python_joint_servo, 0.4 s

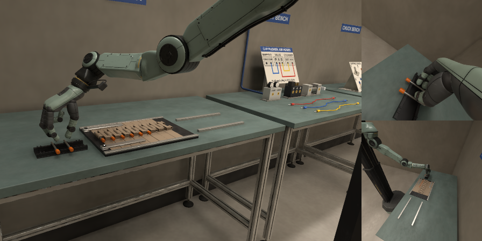R joints -5 46 39 37 -74 -75, 749 189 61, 0 3 -100, 28 96 2, 19, tips 20 37 148, 31 75 150, 9 76 150, -13 48 79. Torso joints 740. Camera -80 638 403, 57 -76 -30, -79 -62 7
arm.servo_j([-0.089, 0.806, 0.689, 0.650, -1.288, -1.311])
arm.gripper.move(0.019)
arm.move_thumb(0.020, 0.037, 0.148)
arm.move_index(0.031, 0.075, 0.150)
arm.move_middle(0.009, 0.076, 0.150)
arm.move_ring(-0.013, 0.048, 0.079)
torso.move(0.740)

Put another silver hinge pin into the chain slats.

arm.servo_j([-0.098, 0.821, 0.649, 0.657, -1.255, -1.324])
arm.move_middle(0.008, 0.075, 0.150)
arm.move_ring(-0.013, 0.049, 0.079)
